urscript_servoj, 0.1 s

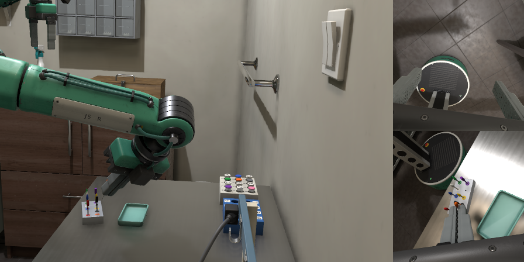R joints 76 80 -91 47 125 -111 -112, 404 -727 71, -22 64 -74, 95 -5 -32, 1. L joints 102 6 -77 78 -81 106 -105, 574 -71 306, 0 0 -100, 0 -100 0, 110. Torso joints 586. Camera -43 -1442 392, 67 71 -23, 73 -68 4
servoj([1.3329, 1.3983, -1.5968, 0.8277, 2.1788, -1.9402, -1.9537]) # right
rq_move(252) # right
servoj([1.7770, 0.0996, -1.3465, 1.3696, -1.4133, 1.8467, -1.8269]) # left
rq_move(0) # left
set_torso([0.586])

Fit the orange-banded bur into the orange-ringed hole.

servoj([1.2925, 1.4150, -1.5699, 0.8231, 2.1964, -1.9176, -2.2511]) # right
rq_move(255) # right
